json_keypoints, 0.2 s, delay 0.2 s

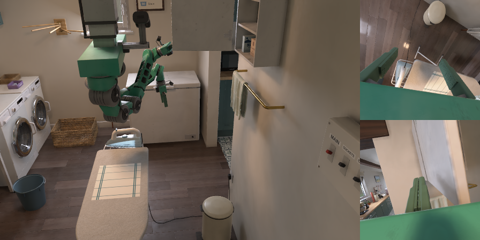R 440 218 1668, 87 -25 42, -27 -96 0, 0. L 315 355 1199, 13 -9 -99, 14 -98 11, 104. Base. Camera 235 -1604 2047, 9 89 -45, 99 -11 -2
{"right": {"points": [335.3, 248.0, 1618.2, 442.9, 227.8, 1668.3, 437.5, 208.5, 1668.2]}, "left": {"points": [299.5, 366.1, 1317.8, 323.3, 293.8, 1206.2, 306.4, 415.9, 1192.5]}, "base": [0.0, 0.0, 0.000]}

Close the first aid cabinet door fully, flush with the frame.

{"right": {"points": [332.8, 209.5, 1617.8, 440.0, 189.6, 1668.9, 434.6, 170.3, 1668.8]}, "left": {"points": [299.5, 366.0, 1317.8, 323.3, 293.8, 1206.2, 306.4, 415.8, 1192.5]}, "base": [0.0, -0.1, 0.000]}
